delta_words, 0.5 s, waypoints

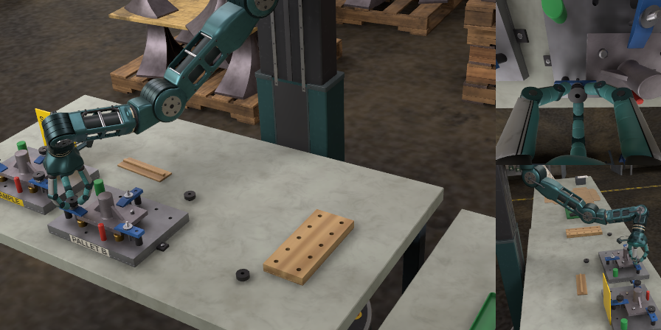R -515 992 1518, 0 100 0, 43 0 -90, 26, tips 0 -22 152, 17 10 151, -19 11 152. Base. Camera 1080, -4 52 85, 100 8 0

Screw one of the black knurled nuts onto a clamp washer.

R left 1 up 2 away 1 tipnear 2 cw 44 tipleft 2 close 15t500512495i488493494m515491493 B500500500
